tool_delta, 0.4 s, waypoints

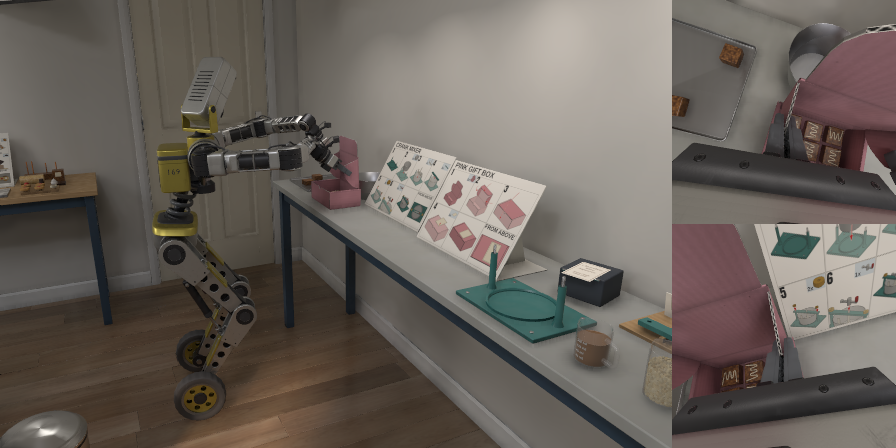R 45 483 2199, 75 60 28, 34 1 -94, 3. L -27 467 2374, 48 84 25, 47 0 -88, 4. Base. Camera 632, 0 31 95, 100 1 0

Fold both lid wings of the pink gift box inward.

R478501496501528501503 L475498501498529499496 B500500500
